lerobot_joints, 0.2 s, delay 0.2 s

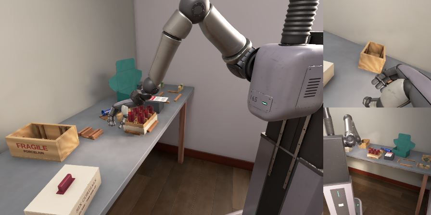R joints 134 -4 -16 115 -19 32 71, 556 -222 137, 38 37 -85, 75 -66 5, 27, tips 13 19 104, 18 59 105, 3 60 105, -10 60 102. Torso joints 766. Base. Camera 560 419 468, -26 -88 -39, -96 28 0
{"j1.pos": 133.6, "j2.pos": -3.8, "j3.pos": -16.2, "j4.pos": 114.9, "j5.pos": -19.3, "j6.pos": 32.1, "j7.pos": 70.7, "grip.pos": 34, "thumb_x.pos": 12.6, "thumb_y.pos": 19.3, "thumb_z.pos": 104.4, "index_x.pos": 17.7, "index_y.pos": 58.9, "index_z.pos": 105.3, "middle_x.pos": 3.4, "middle_y.pos": 59.6, "middle_z.pos": 105.1, "ring_x.pos": -10.1, "ring_y.pos": 59.7, "ring_z.pos": 102.0, "t1.pos": 765.9, "forward.pos": 0.0, "left.pos": 0.0, "turn_left.pos": 0.0}

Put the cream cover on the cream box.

{"j1.pos": 128.4, "j2.pos": -9.7, "j3.pos": -7.8, "j4.pos": 96.5, "j5.pos": -20.2, "j6.pos": 17.3, "j7.pos": 69.8, "grip.pos": 33, "thumb_x.pos": 12.5, "thumb_y.pos": 20.1, "thumb_z.pos": 104.4, "index_x.pos": 17.7, "index_y.pos": 59.1, "index_z.pos": 105.1, "middle_x.pos": 3.6, "middle_y.pos": 60.0, "middle_z.pos": 105.1, "ring_x.pos": -10.1, "ring_y.pos": 59.6, "ring_z.pos": 102.1, "t1.pos": 765.9, "forward.pos": 0.0, "left.pos": 0.0, "turn_left.pos": 0.0}
